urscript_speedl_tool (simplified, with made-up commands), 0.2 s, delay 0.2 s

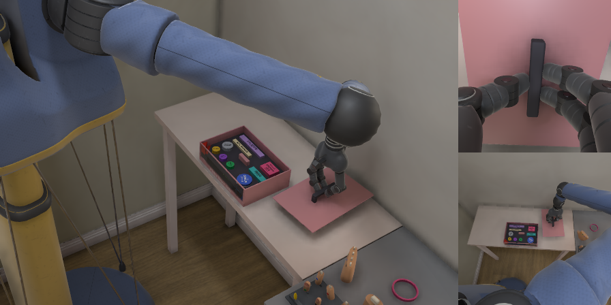R 354 1248 1286, 0 100 0, -62 0 79, 9, tips 0 -16 176, 15 16 177, -15 16 178. Camera 1325, 3 65 76, 100 -4 0

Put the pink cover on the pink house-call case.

speedl(in_tool([0.023, 0.101, -0.158, -0.02, -0.01, -0.87]), a=5)
rq_move(255)
set_thumb([0.000, 0.000, 0.000])
set_index([0.000, 0.000, 0.000])
set_middle([0.000, 0.000, 0.000])
